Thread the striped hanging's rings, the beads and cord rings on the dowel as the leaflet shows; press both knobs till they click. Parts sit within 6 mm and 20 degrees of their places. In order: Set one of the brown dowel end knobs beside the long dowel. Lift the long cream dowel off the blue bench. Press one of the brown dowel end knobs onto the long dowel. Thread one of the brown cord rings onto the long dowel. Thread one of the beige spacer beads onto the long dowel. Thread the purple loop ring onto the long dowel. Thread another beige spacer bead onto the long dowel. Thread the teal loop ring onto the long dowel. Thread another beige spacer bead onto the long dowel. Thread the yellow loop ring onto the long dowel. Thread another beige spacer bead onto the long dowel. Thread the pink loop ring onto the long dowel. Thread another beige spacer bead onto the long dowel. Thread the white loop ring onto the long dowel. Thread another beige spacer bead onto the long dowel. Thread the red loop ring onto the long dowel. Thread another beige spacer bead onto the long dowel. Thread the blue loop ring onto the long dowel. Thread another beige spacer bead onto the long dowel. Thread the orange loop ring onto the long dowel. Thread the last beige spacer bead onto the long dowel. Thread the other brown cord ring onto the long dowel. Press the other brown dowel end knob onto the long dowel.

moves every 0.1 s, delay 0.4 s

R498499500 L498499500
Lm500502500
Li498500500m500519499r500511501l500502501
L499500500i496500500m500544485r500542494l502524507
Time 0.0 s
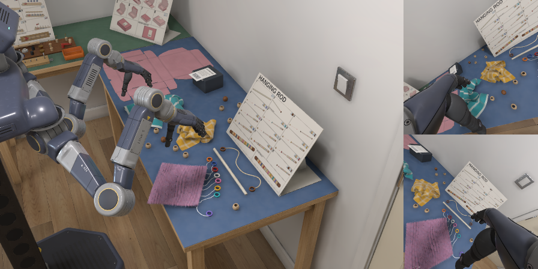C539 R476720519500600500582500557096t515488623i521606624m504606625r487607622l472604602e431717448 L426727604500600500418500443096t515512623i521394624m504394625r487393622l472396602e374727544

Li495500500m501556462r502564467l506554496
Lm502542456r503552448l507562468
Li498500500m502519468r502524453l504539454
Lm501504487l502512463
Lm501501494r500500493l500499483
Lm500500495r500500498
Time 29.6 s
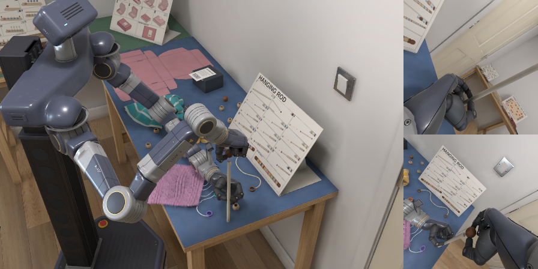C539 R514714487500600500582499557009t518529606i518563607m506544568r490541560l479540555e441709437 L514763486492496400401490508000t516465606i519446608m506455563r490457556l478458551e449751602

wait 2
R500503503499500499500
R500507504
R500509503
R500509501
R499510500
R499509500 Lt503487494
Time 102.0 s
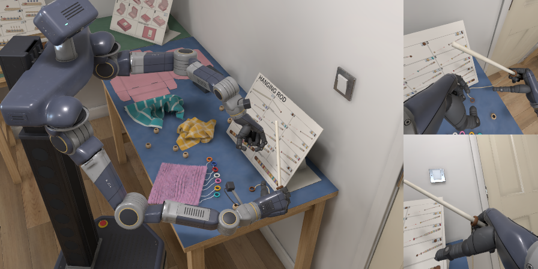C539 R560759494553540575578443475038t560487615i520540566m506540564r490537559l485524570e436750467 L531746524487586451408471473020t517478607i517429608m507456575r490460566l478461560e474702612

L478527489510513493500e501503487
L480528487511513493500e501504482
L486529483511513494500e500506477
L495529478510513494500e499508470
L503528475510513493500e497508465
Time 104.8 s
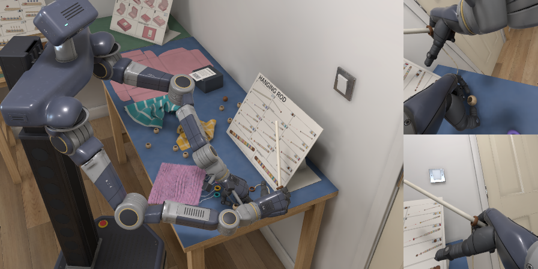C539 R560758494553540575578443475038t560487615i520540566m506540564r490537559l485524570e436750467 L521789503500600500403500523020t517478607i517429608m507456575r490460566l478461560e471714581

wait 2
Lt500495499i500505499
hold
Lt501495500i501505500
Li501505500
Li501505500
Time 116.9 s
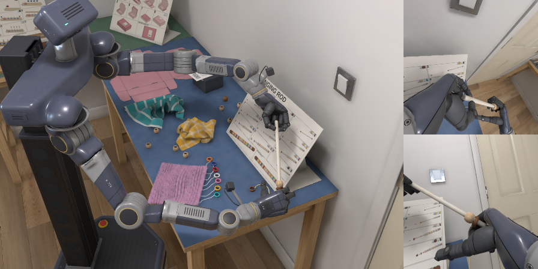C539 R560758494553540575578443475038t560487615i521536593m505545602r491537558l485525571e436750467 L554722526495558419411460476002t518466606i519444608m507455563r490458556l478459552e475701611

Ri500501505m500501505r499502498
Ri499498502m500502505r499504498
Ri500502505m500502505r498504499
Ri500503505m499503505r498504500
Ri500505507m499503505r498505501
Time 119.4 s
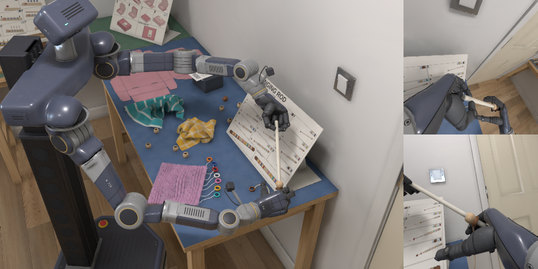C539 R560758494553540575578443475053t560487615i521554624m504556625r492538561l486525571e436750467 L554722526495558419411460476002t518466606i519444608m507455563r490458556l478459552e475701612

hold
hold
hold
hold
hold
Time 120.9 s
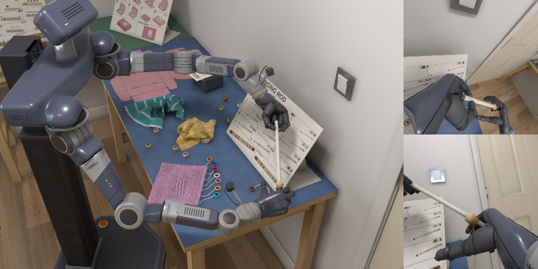C539 R560758494553540575578443475054t560487615i521556625m504556625r490538561l485525571e436750467 L554722526495558419411460476002t518466606i519444608m507455563r490458556l478459552e475701611

Rr499503496
Rr499504499
hold
hold
hold
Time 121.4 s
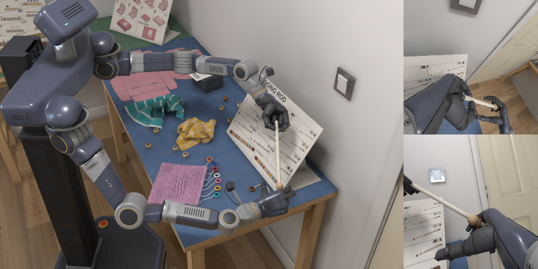C539 R560758494553540575578443475057t560487615i521562626m504556625r490536555l485524569e436750467 L554722526495558419411460476002t518466606i519444608m507455563r490458556l478459552e475701611

hold
Lt499496498
hold
hold
Rr500501502
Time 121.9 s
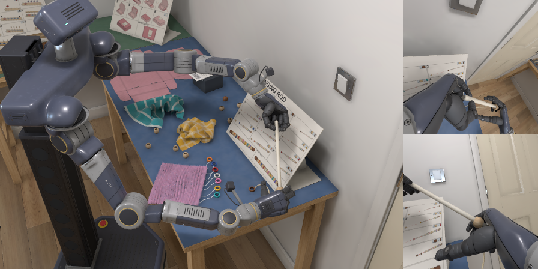C539 R560758494553540575578443475057t560487615i521562626m504556625r490537557l485524570e436750467 L554722526495558419411460476002t518466606i519444608m507455563r490458556l478459552e475701611

Rr500501504
Rr500502505
Rr499504504
Rr499505502
Rr499504499
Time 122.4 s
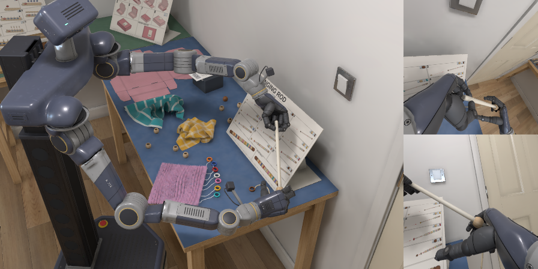C539 R560758494553540575578443475057t560487615i521562626m504556625r490536558l485524571e436750467 L554722526495558419411460476001t518466606i519444608m507455563r490458556l478459552e475701611

Rr499502496
hold
hold
hold
hold
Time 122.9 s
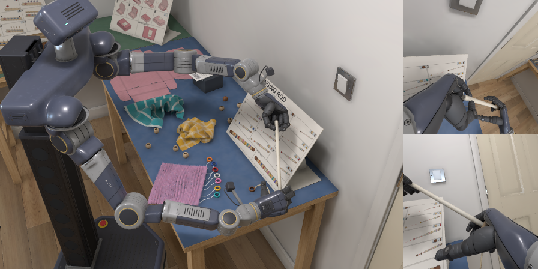C539 R560758494553540575578443475057t560487615i521562626m504556625r490538562l485524570e436750467 L554722526495558419411460476001t517466606i519444608m507455563r490458556l478459552e475701611

Rr500500498
Rr501500496
Rr501501495
Rr501502494
hold
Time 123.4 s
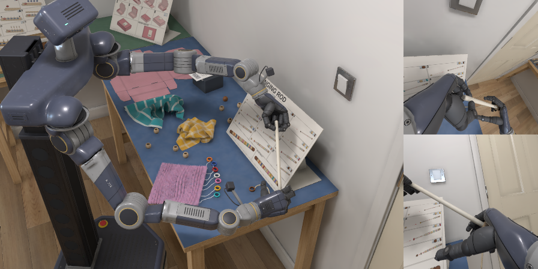C539 R560758494553540575578443475057t560487615i521562626m504556625r490537560l485524570e436750467 L554722526495558419411460476001t517466606i519444608m507455563r490458556l478459552e475701611

Rr499503497 Lt499498499i501504498m500500501r499500501
Rr497504499 Lm500501502l500500501
Lr500500502
hold
Rr500501501 Lt500498499m500500501r500500502l501501501
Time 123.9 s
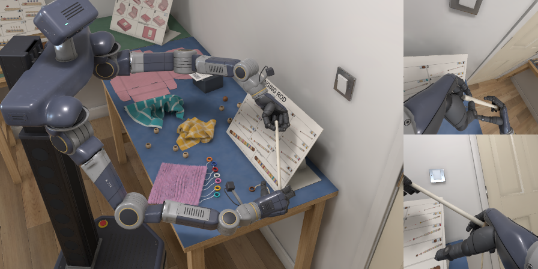C539 R560758494553540575578443475057t560487615i521562626m504556625r491537557l486524569e436750467 L554722526495558419411460476001t517466606i519444608m507455563r490458556l478459552e475701611

Rr501501502 Lm500500502
Rr501502503
Rr500503502
Rr499504501
Rr498504499 Ll500500501
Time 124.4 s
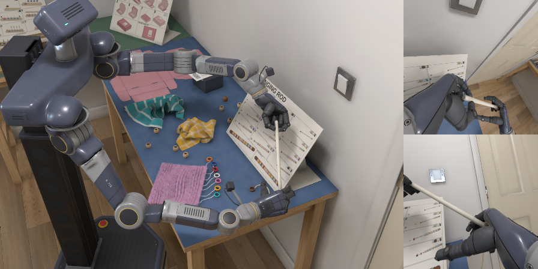C539 R560758494553540575578443475057t560487615i521562626m504556625r490537559l485524570e436750467 L554722526495558419411460476001t517466607i519444608m507456566r490458559l478459553e475701611

Rr498503498
hold
hold
hold
hold
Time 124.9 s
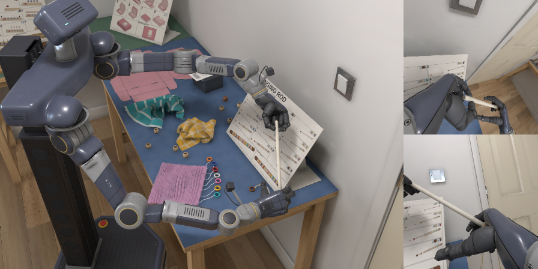C539 R560758494553540575578443475057t560487615i521562626m504556625r490538560l485525571e436750467 L554722526495558419411460476001t517466607i519444608m507456567r490458559l478460554e475701611

Rr500500498
Ri500485495m501486492r501500497
Rr501501496
Ri500485494m500486491r501503495
Ri499487493m500489491r500503496
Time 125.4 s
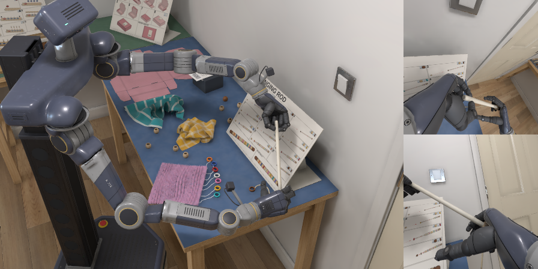C539 R560758494553540575578443475057t560487615i521562626m504556625r490537560l485524571e436750467 L554722526495558419411460476001t517466607i519444608m507456567r490458559l478460554e475701611

Ri499490494m500492492r499503498
Ri498493494m500494493r497504500
Ri497494494m500497494r496505502
Ri499493494m500498495r496505502
Ri499493493m500499495r498505502
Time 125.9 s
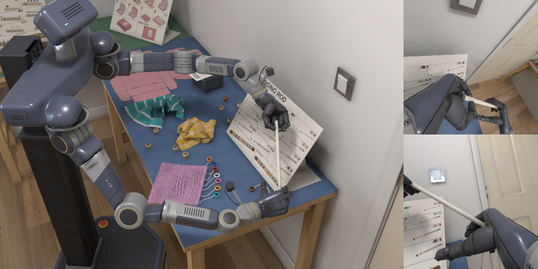C539 R560758494553540575578443475036t560487615i521540617m505536611r491537557l486524569e436750467 L554722526495558419411460476001t517466607i519444608m507456567r490458559l478460554e475701611

Ri500498496m500499495r502500500
Ri501500497m500499495r504499497
Ri501501498m500499495r504499495
Ri501500497m500500495r503501494
Ri500500497m500500495r501503495
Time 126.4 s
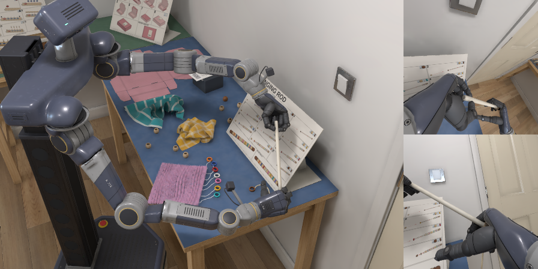C539 R560758494553540575578443475031t560487615i519533608m505533602r489538561l485525571e436750467 L554722526495558419411460476001t517466607i519444608m507456567r490458559l478460554e475701611

Ri499497495m500500495r498503498
Ri499497494m500500495r496505502
Ri499497494m500500495r496505503
Ri499498495m500501495r496505503
Ri499498494m500501496r496505504
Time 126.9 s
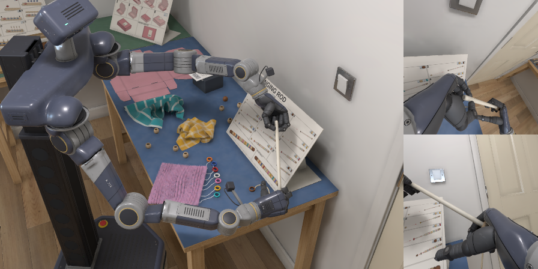C539 R560758494553540575578443475031t560487615i520533604m505532594r493537555l486524569e436750467 L554722526495558419411460476001t517466607i519444608m507456567r490458559l478460554e475701611

Ri499498494
hold
hold
hold
Ri501501497r503498495
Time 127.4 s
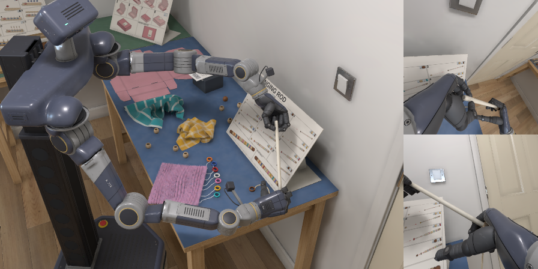C539 R560758494553540575578443475029t560487615i518529594m505533587r488538561l484525572e436750467 L554722526495558419411460476001t517466607i519444608m507456567r490458559l478460554e475701611

Ri501500496r503499494
Rr503500494
Ri500500498r504502493
Rr503502493
Ri500500499r501503495
